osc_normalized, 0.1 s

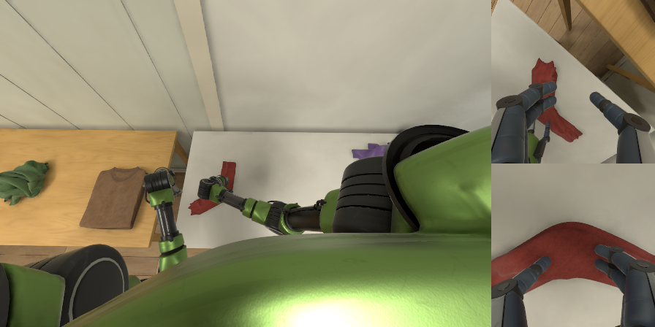R 395 42 31, 0 0 -100, -71 71 0, 65, tips 0 -42 145, 12 40 146, -12 40 146. L 427 254 181, 0 0 -100, 94 33 0, 48, tips 0 33 146, 12 -32 147, -12 -32 147. Base. Camera 92 -15 955, 42 -12 -90, -26 -97 0

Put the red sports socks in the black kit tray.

[0.004, -0.001, -0.005, 0.006, -0.013, 0.013, -0.02, 0.000, 0.000, 0.000, 0.000, 0.000, 0.000, 0.000, 0.000, 0.000, 0.000, 0.000, 0.000, 0.000, 0.000, 0.000, 0.23, 0.000, 0.000, 0.000, 0.000, 0.000, 0.000, 0.000, 0.000, 0.000, 0.000, 0.000, 0.000]
